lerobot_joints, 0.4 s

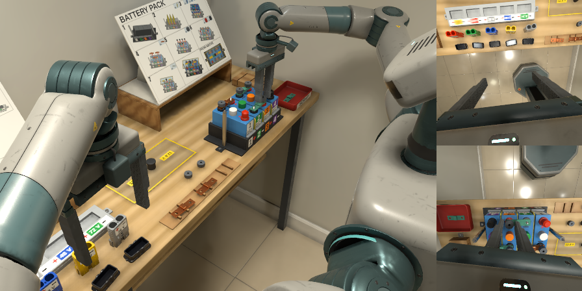R joints 110 69 -103 105 -81 93 49, 540 -459 133, -1 1 -100, 23 97 0, 31. L joints 124 56 -92 119 -60 103 -113, 451 287 292, 0 0 -100, 0 -100 0, 128. Torso joints 617. Base. Camera 81 565 803, 41 -67 -62, -85 -53 0
{"right_j1.pos": 110.0, "right_j2.pos": 68.9, "right_j3.pos": -103.3, "right_j4.pos": 104.7, "right_j5.pos": -81.4, "right_j6.pos": 93.4, "right_j7.pos": 48.8, "right_grip.pos": 24, "left_j1.pos": 124.2, "left_j2.pos": 55.7, "left_j3.pos": -92.3, "left_j4.pos": 119.5, "left_j5.pos": -60.1, "left_j6.pos": 102.5, "left_j7.pos": -113.2, "left_grip.pos": 100, "t1.pos": 617.5, "forward.pos": 0.0, "left.pos": 0.0, "turn_left.pos": 0.0}

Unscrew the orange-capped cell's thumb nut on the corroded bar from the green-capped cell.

{"right_j1.pos": 111.5, "right_j2.pos": 68.5, "right_j3.pos": -105.3, "right_j4.pos": 104.8, "right_j5.pos": -81.1, "right_j6.pos": 93.1, "right_j7.pos": 108.5, "right_grip.pos": 24, "left_j1.pos": 124.2, "left_j2.pos": 55.7, "left_j3.pos": -92.3, "left_j4.pos": 119.4, "left_j5.pos": -60.1, "left_j6.pos": 102.5, "left_j7.pos": -113.2, "left_grip.pos": 100, "t1.pos": 617.1, "forward.pos": 0.0, "left.pos": -0.2, "turn_left.pos": 0.0}
